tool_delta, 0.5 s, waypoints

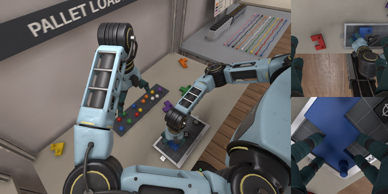R 83 731 318, 2 100 1, 100 -2 4, 44, tips 20 -29 130, 19 31 131, -19 30 131, -19 -31 131. L -81 389 327, 0 100 0, 69 0 72, 112, tips 19 66 131, 19 -66 131, -19 -66 131, -19 66 131. Base. Camera 1651, -6 76 65, 100 8 0

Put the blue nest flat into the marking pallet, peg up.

R501500512501500500486t499525492i501460483m502461483r501540483 L500500500
